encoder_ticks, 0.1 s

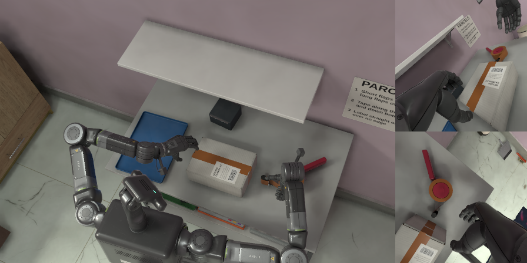R joints 93 86 -60 103 -77 108 -59, 397 -417 207, 13 71 -70, -12 -68 -72, 60, tips 15 9 125, 21 84 126, 4 84 125, -13 85 122, -28 87 109. L joints 113 33 -87 128 57 -60 64, 434 -39 220, 23 -22 -95, -69 65 -31, 70, tips 15 -4 124, 21 -89 125, 4 -89 125, -13 -90 121, -27 -89 109. Torso joints 182. Base. Camera -293 -512 1856, 44 25 -86, 30 -95 -11
3110,3023,1361,3223,1177,3282,1382,60,15,9,125,21,84,126,4,84,125,-13,85,122,-28,87,109,3332,2428,1059,3502,2701,1366,2782,70,15,-4,124,21,-89,125,4,-89,125,-13,-90,121,-27,-89,109,182,0,0,2048

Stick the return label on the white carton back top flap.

3109,3023,1360,3221,1175,3282,1381,60,15,9,125,21,85,126,4,84,125,-13,85,122,-28,87,109,3330,2459,1066,3523,2688,1373,2777,70,15,-5,124,21,-89,125,4,-89,125,-12,-90,121,-28,-91,108,182,0,0,2048
